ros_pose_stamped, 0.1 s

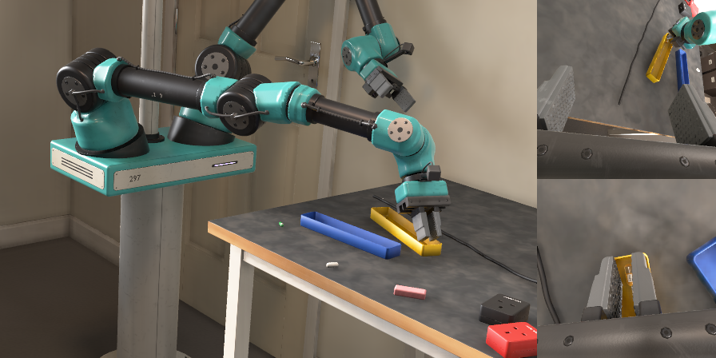R 909 29 42, 54 -24 -81, -42 -91 -1, 14. L 534 340 224, 88 -20 -42, 0 -91 42, 94. Camera 1926 -1364 616, -70 65 -28, 66 74 7
right_pose: {position: {x: 0.9095, y: 0.0292, z: 0.0416}, orientation: {x: 0.928, y: -0.204, z: 0.305, w: 0.064}}
right_gripper: {position: 0.0140}
left_pose: {position: {x: 0.5335, y: 0.3404, z: 0.2242}, orientation: {x: 0.837, y: 0.110, z: 0.505, w: 0.183}}
left_gripper: {position: 0.0940}

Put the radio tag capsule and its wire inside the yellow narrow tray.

right_pose: {position: {x: 0.9073, y: 0.0291, z: 0.0716}, orientation: {x: 0.928, y: -0.204, z: 0.304, w: 0.064}}
